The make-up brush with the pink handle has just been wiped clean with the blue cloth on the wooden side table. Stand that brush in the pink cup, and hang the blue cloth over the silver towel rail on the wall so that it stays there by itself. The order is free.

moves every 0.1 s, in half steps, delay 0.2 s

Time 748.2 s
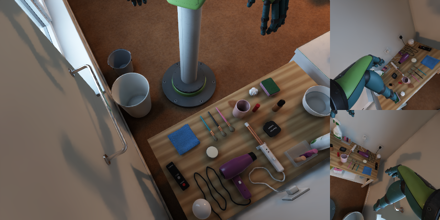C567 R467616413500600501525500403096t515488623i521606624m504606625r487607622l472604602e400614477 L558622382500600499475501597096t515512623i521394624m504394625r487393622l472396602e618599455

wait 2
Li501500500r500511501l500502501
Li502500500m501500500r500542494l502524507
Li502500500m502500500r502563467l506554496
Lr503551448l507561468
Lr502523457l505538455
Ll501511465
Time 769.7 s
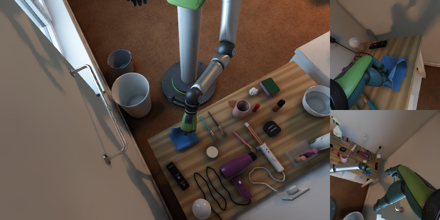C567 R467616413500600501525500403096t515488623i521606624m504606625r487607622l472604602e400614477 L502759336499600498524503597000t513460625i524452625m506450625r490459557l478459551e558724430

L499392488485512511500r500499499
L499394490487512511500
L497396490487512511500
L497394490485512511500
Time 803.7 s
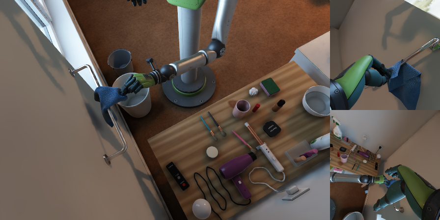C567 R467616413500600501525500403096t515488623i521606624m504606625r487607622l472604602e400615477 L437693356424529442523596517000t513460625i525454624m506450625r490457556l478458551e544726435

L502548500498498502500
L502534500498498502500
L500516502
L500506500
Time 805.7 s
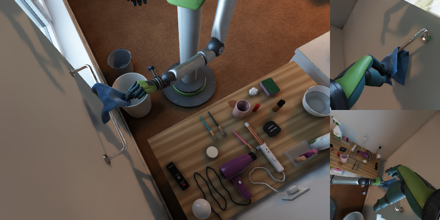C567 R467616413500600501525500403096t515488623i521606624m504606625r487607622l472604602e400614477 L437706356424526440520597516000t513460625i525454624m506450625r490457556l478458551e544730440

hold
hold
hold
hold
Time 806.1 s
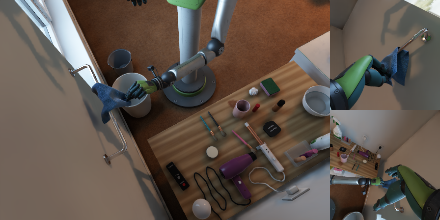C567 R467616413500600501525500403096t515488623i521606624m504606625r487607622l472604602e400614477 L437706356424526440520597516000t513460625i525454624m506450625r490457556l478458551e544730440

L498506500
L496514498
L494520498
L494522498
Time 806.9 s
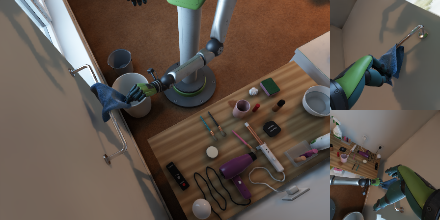C567 R467616413500600501525500403096t515488623i521606624m504606625r487607622l472604602e400614477 L436712355424526440520597516000t513460625i525454624m506450625r490457556l478458551e543729440

hold
hold
hold
hold
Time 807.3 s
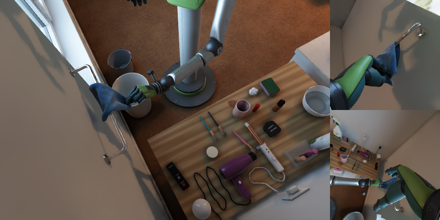C567 R467616413500600501525500403096t515488623i521606624m504606625r487607622l472604602e400614477 L435714355424526440520597516000t513460625i525454624m506450625r490457556l478458551e542729440

hold
hold
hold
hold
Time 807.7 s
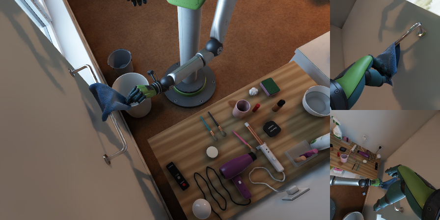C567 R467616413500600501525500403096t515488623i521606624m504606625r487607622l472604602e400614477 L435714355424526440520597516000t513460625i525454624m506450625r490457556l478458551e542729440

hold
hold
hold
hold
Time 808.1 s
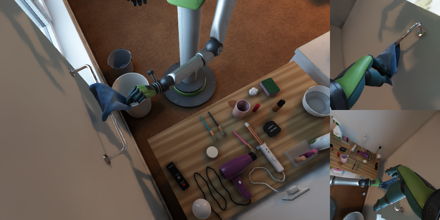C567 R467616413500600501525500403096t515488623i521606624m504606625r487607622l472604602e400614477 L435714355424526440520597516000t513460625i525454624m506450625r490457556l478458551e542729440

hold
L508490503
L519478511502502498500
L535458518504504496500
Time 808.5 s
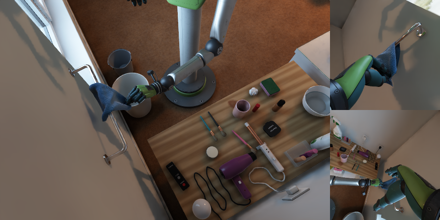C567 R467616413500600501525500403096t515488623i521606624m504606625r487607622l472604602e400614477 L436714356424526440520597516000t513460625i525454624m506450625r490457556l478458551e543730440

L548442525504506494500
L552428526505508492500
L546422523505508492500
L533412518506506494500
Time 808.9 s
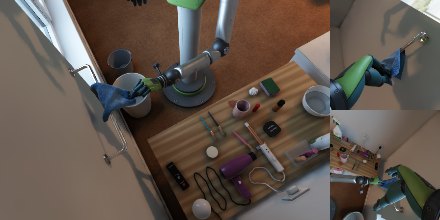C567 R467616413501600501525500403096t515488623i521606624m504606625r487607622l472604602e400615477 L445702361423532444526595518000t513460625i525454624m506450625r490457556l478458551e555730439

L521408511504506494500
L506402502504508494500
L496404496504506494500
L485406491504506494500
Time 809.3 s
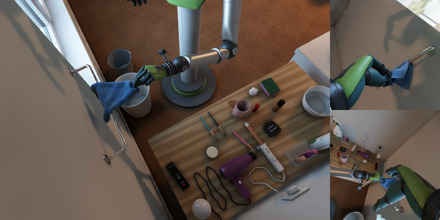C567 R467616413500600501525500403096t515488623i521606624m504606625r487607622l472604602e400615477 L450682363423538449532593520000t513460625i525454624m506450625r490457556l478458551e561724430

L475410486504504496500
L464418478502504498500
L452428475502502498500
L446438470
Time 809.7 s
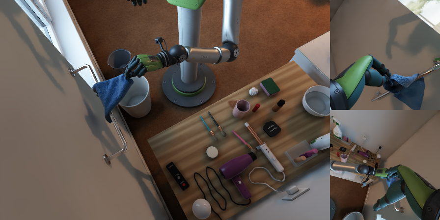C567 R467616413500600501525500403096t515488623i521606624m504606625r487607622l472604602e400614477 L445662360422541453535591522000t513460625i525454624m506450625r490457556l478458551e555712418

L438448468
L435454464
L436460466
L440480468
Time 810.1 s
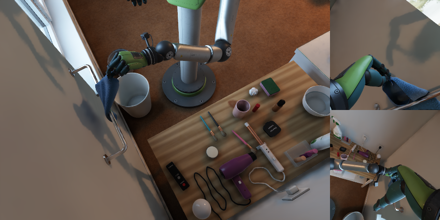C567 R467616413500600501525500403096t515488623i521606624m504606625r487607622l472604602e400614477 L432650353422542453536591522000t513460625i525454624m506450625r490457556l478458551e542699411

L446502470498500500500
L454524475
L465536480
L471544484
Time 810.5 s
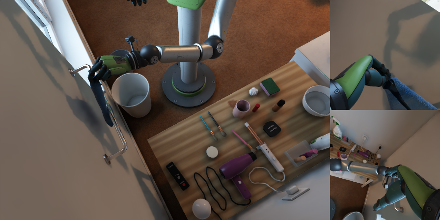C567 R467616413500600501525500403096t515488623i521606624m504606625r487607622l472604602e400614477 L420650347422542453536591522000t513460625i525454624m506450625r490457556l478458551e532690409

L479546489
L504544504498498502500
L533538518498496504500
L552532526498494506500
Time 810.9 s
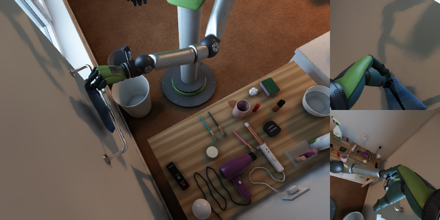C567 R467616413500600501525500403096t515488623i521606624m504606625r487607622l472604602e400614477 L415658344422542453536591521000t513460625i525454624m506450625r490457556l478458551e530691410

L556526530496494506500
L554528530496496504500
L552536528496496506500
L544546525496496506500
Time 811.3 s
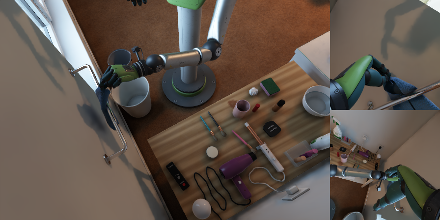C567 R467616413501600501525500403096t515488623i521606624m504606625r487607622l472604602e400615477 L428666351423537449531593521000t513460625i525454624m506450625r490457556l478458551e537709419

L533552520496494506500
L523556512496494504500
L513560509496496504500
L508560503496498504500
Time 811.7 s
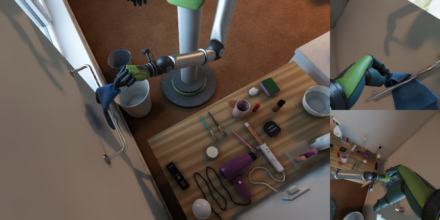C567 R467616413501600501525500403096t515488623i521606624m504606625r487607622l472604602e400615477 L436677355424533444526595519000t513460625i525454624m506450625r490457556l478458551e542721429

L504562502496496504500
L502564502496496504500
L500562502498496504500
L500558500498498502500
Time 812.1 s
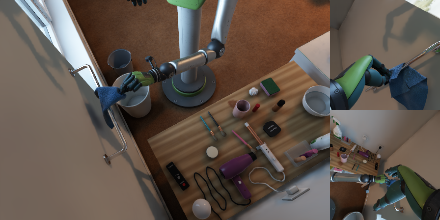C567 R467616413500600501525500403096t515488623i521606624m504606625r487607622l472604602e400615477 L437690356424528442523596517000t513460625i525454624m506450625r490457556l478458551e543727436

L498552500498498502500
L498540498
L496534498
L496532498
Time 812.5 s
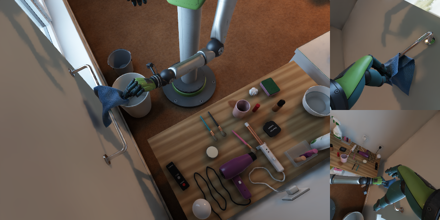C567 R467616413500600501525500403096t515488623i521606624m504606625r487607622l472604602e400614477 L437701356424526440520597516000t513460625i525454624m506450625r490457556l478458551e543729439

L496530498
L496524498
L496520498
L498512500
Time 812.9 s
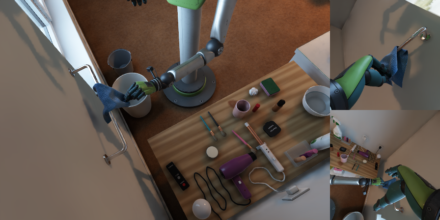C567 R467616413500600501525500403096t515488623i521606624m504606625r487607622l472604602e400614477 L436708355424526440521596516000t513460625i525454624m506450625r490457556l478458551e543729440

hold
hold
hold
hold
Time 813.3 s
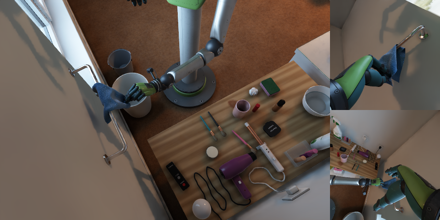C567 R467616413500600501525500403096t515488623i521606624m504606625r487607622l472604602e400615477 L435709356424526440521596516000t513460625i525454624m506450625r490457556l478458551e542729440

hold
hold
hold
hold
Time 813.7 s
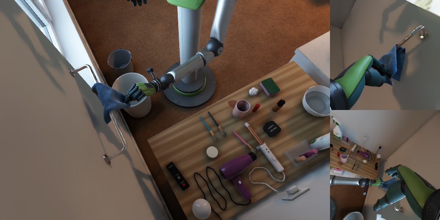C567 R467616413500600501525500403096t515488623i521606624m504606625r487607622l472604602e400615477 L435709355424526440521596516000t513460625i525454624m506450625r490457556l478458551e542729440

hold
hold
hold
Lt506467484i495510495
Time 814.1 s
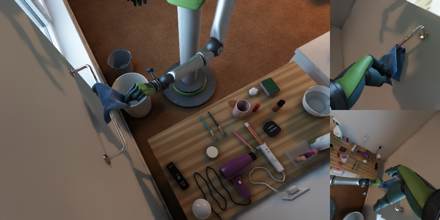C567 R467616413500600501525500403096t515488623i521606624m504606625r487607622l472604602e400615477 L435709355424526440521596516000t513460625i525454624m506450625r490457556l478458551e542729440

Lt505476489i496505497m500508495r500501502l501501501
Lt503495497i498493501m500495499r500502506l501501504
Lt502511499i499483501m500485500l500501505
Lt502515500i500485501m499485501r500501507l500501504
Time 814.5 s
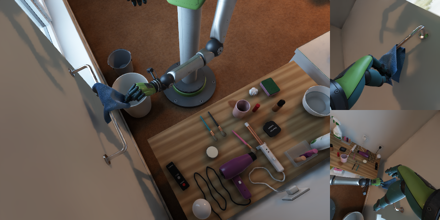C567 R467616413500600501525500403096t515488623i521606624m504606625r487607622l472604602e400615477 L435709355424526440521596516000t513459624i524451625m507448624r490459558l479459553e542729440

Lt501515501i500486500m500487501
Lt500507501i500493500m500496501r500500504l500500502
Lt500501500i500497500r500500502
Lt500501500i500499500m500499500l500500502
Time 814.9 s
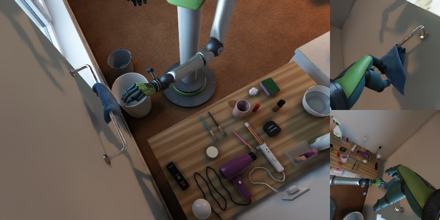C567 R467616413500600501525500403096t515488623i521606624m504606625r487607622l472604602e400615477 L436709355424526440521596516026t515474624i524434625m506432625r490460565l478460557e542729440

L508500503t500506500i500493500m500494500
L519502509t500510500i500490500m500490500
L535504518l501501501
L550502527t500501500i500500501m500500499
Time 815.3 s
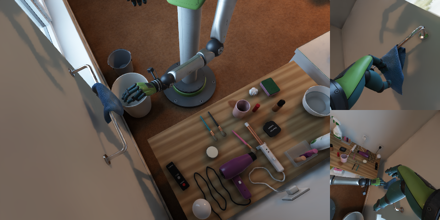C567 R467616413500600501525500403096t515488623i521606624m504606625r487607622l472604602e400615477 L437710356424526440521596516036t515478624i524427625m506427626r490460566l478460559e544730441

L561498534500498502500t500503500i500497500m500497500
L565490536500496502500t500504500m500496500
L562480534498492500500
L556476530500492500500i500498500m500498500
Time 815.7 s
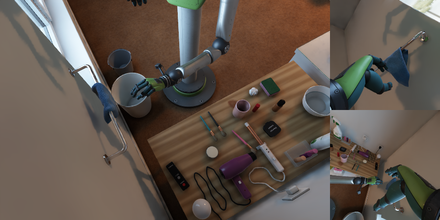C567 R467616413501600501525500403096t515488623i521606624m504606625r487607622l472604602e400615477 L450709363425526439520597517046t515483624i524423626m506422625r490460566l479461560e555735448

L540480523500494500500
L525486514500496500500
L510492505
hold
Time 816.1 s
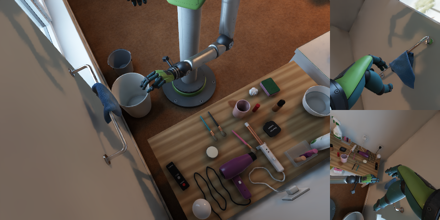C567 R467616413501600501525500403096t515488623i521606624m504606625r487607622l472604602e400615477 L459705368428526435519597518050t515486624i524421626m506420625r490460566l479461560e560739457

hold
L500500500
hold
Lt500497500i500502500m500502500
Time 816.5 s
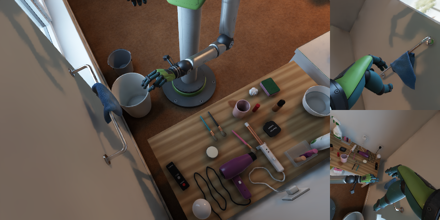C567 R467616413500600501525500403096t515488623i521606624m504606625r487607622l472604602e400615477 L460704368428526435519597518050t515486624i524421626m506420625r490460566l479461560e560739457

L504504498502500496500t500494500i500505500m500505500
L508508495506500494500i500505500m500505500
L517512491511500487500t500496500i500506500m500505500
L525520488517500479500t500496500i500506500m500505500
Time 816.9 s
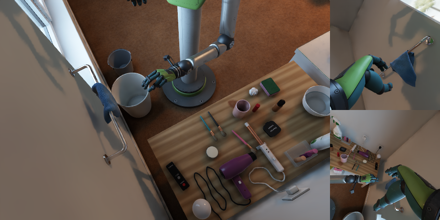C567 R467616413500600501525500403096t515488623i521606624m504606625r487607622l472604602e400615477 L461705368429529436521596520042t515481624i524425626m506425625r490460566l479461560e561739456

L529524484522502474500m500505500
L533526482524502474500t500496500
L537526481522500472500t500494499i500504499m500503499r500500499
L543528481522500472500t500499500i500501500m500501500r499500500
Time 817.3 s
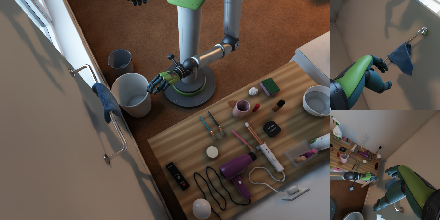C567 R467616413500600501525500403096t515488623i521606624m504606625r487607622l472604602e400615477 L467711365436550442538586533032t515477624i524431626m506430625r490460566l479461560e569736451

L554528474524502474500i500499500r500500501
L570530467524502472500m500499500r500500501
L582526464520502475500i500499500
L588524464519500479500
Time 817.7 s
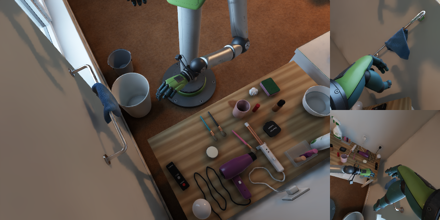C567 R467616413500600501525500403096t515488623i521606624m504606625r487607622l472604602e400615477 L480718360448572454554570547030t515476624i524431625m506431625r490460567l479461560e582728441

L590524464517500481500
L592522462515500483500
L592520462513502485500e563442484
L592516462513502485500e555444486
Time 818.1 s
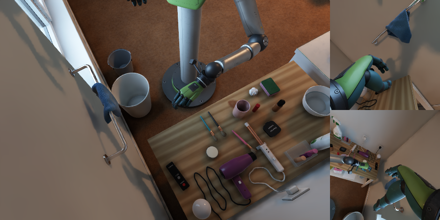C567 R467616413501600501525500403096t515488623i521606624m504606625r487607622l472604602e400615477 L500724352460584463564554555031t515476624i524431625m506431625r490460567l479461560e599715435

L592516464511500487500e551444490
L592518464511500487500e546450495
L592516464511500489500
L592514462509500489500
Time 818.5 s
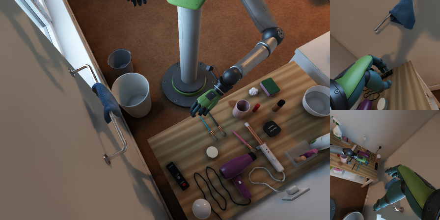C567 R467616413500600501525500403096t515488623i521606624m504606625r487607622l472604602e400615477 L521728344468590471569543559031t515476624i524431625m506431625r490460567l479461560e610703433

L594514461509500489500
L592516464509500489500
L592516464509500489500
L592516464509500489500
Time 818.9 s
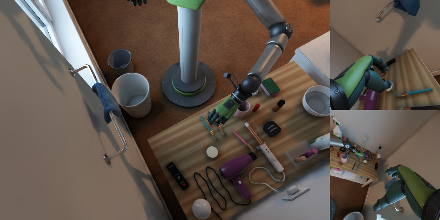C567 R467616413501600501525500403096t515488623i521606624m504606625r487607622l472604602e400615477 L541731336475594478572533561031t515476624i524431625m506431625r490460567l479461560e615697432

L592518464509500489500
L592522462509500487500
L586528464511502485500
L582536466513502483500
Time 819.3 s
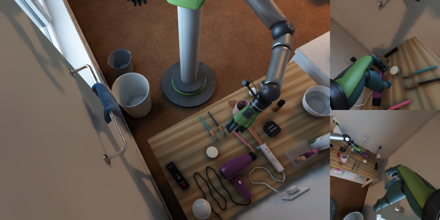C567 R467616413500600501525500403096t515488623i521606624m504606625r487607622l472604602e400615477 L562735328483597485574522563031t515476624i524431625m506431625r490460567l479461560e614694429

L560554474515500483500
L533566484515500481500
L513558491511500483500
L504540496507500489500
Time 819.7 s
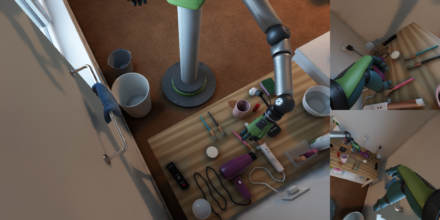C567 R467616413500600501525500403096t515488623i521606624m504606625r487607622l472604602e400614477 L576746323495600496577506564031t515476624i524431625m506431625r490460567l479461560e605694421

L500520500504500494500
hold
hold
hold
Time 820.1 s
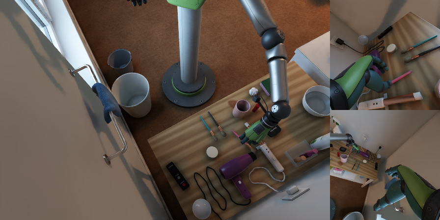C567 R467616413500600501525500403096t515488623i521606624m504606625r487607622l472604602e400614477 L576752323500600500577500564031t515476624i524431625m506431625r490460567l479461560e601694419

L500512500t500498500i500502500m500502500
L500526500t500495500r500500499
L500544500t500498500i500501500
L502558500
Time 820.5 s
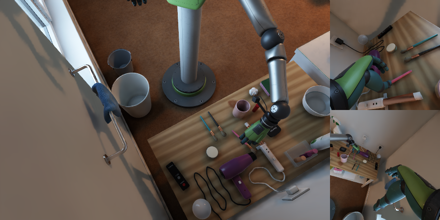C567 R467616413500600501525500403096t515488623i521606624m504606625r487607622l472604602e400615477 L576754323500600500577500564027t515474624i524432625m506432625r490460566l479461560e600695419

L500558500
L500550500500498500500t500501500
L500538498
L500530498
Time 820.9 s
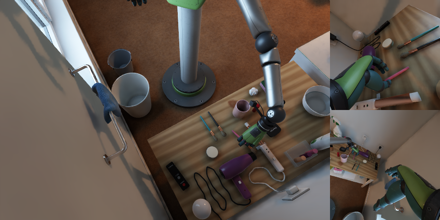C567 R467616413500600501525500403096t515488623i521606624m504606625r487607622l472604602e400615477 L577766323500600500576500564027t515474624i524432625m506432625r490460566l479461560e594698417

L500522500
L500516502
L502508500
hold
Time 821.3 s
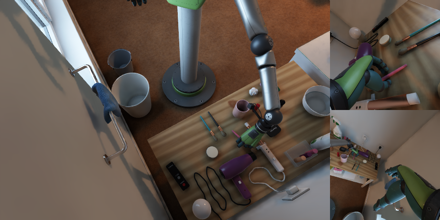C567 R467616413500600501525500403096t515488623i521606624m504606625r487607622l472604602e400615477 L577772323500600500576500565027t515474624i524432625m506432625r490460566l479461560e590699416

L500504500t499500500
hold
Lt499497500i500503500m500502500
Lt499495500i500505500m500504500
Lm500504500
Lt499494500i500505500m500504500
